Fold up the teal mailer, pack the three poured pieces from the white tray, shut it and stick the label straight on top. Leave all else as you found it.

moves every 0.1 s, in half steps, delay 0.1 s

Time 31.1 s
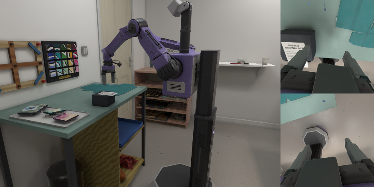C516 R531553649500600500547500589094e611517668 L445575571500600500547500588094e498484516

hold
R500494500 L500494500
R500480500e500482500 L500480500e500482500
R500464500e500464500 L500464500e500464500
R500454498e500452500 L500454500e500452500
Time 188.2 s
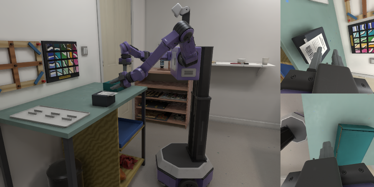C516 R470566624497600501402497517000e513533693 L454571537411539526480418554030e560489511

L537496490542490514500e500500500
L537494492541492511500e500500500
L534492493537494510500e500500500
L534492495533496507500e500500500
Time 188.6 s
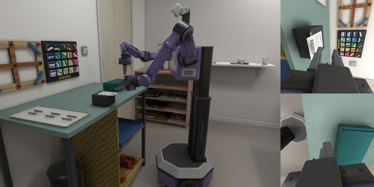C516 R470566624497600501402497517000e513533693 L461571535407523528485405528030e560489511

L528492494529498507500e500500500
L522494495523498505500
L517496498518498504500e498502500
L511496498510500502500
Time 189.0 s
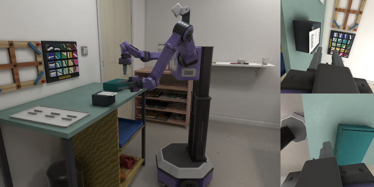C516 R470566624497600501402497517000e513533693 L467569534405513530489401508030e560489511

L506498499504500501500
hold
hold
hold
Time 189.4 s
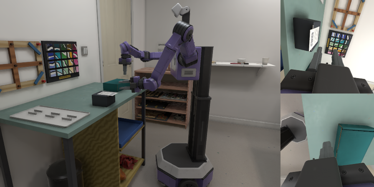C516 R470566624497600501402497517000e513533693 L468569534405511530490401503030e560489511

L494548499500504500500
L488590497500506500500
L469594501
L449562507
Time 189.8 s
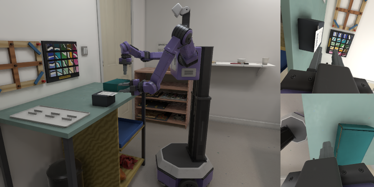C516 R470566624497600500402497517000e513533693 L467576534406510532490401504030e557496508

L447528515
L462508516
L479498512
hold
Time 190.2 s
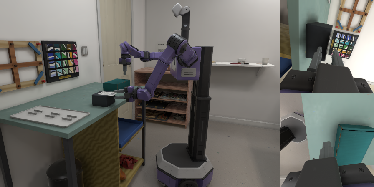C516 R469566624497600501402497517000e513533693 L458585536406510532490401503030e551506506

hold
hold
L500500502500500500470
hold
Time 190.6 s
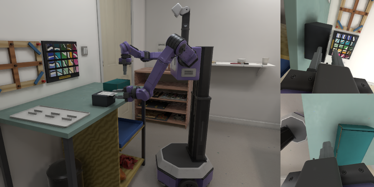C516 R470566623497600501402497517000e513533693 L457584536406511532490401504030e550506506

hold
hold
hold
hold
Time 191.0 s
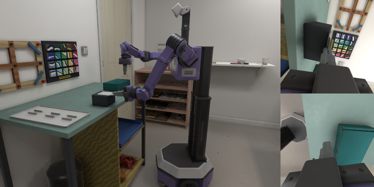C516 R470566624497600501402497517000e513533693 L457584536406510532491400503000e550506506

hold
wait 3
R480500534500508500500 L515466497
R462500569500514500500 L528432502
R452500596500520500500e507506553 L529426537500502500500
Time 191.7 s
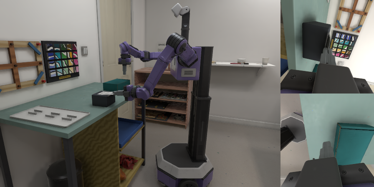C516 R467566627497600501402497520000e513533694 L458581536406510532490401503000e551505506

R453498598500520502500e507508549 L514452583
R449500597500520500500e508504545 L500482609500504500500
R446502594500520500500e509504541 L491498615
R446502592502520500500 L491502615500504500500
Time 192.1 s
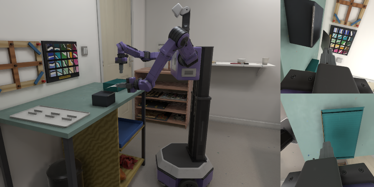C516 R458566645497600501405497532000e514533703 L461573551406510534490401503000e553497509

R454500588502520502500 L493500615500504500500
R469500563 L494500618500506500500
R487500530500506500500 L492500617500506500500
L493502615
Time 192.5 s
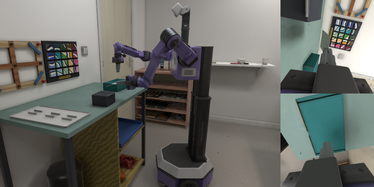C516 R451566659497600501409496542000e516533709 L459573573407510536491401504000e543498515

L493504613500504500500
L493502615500504500500
L493500615500506500500
L493500615
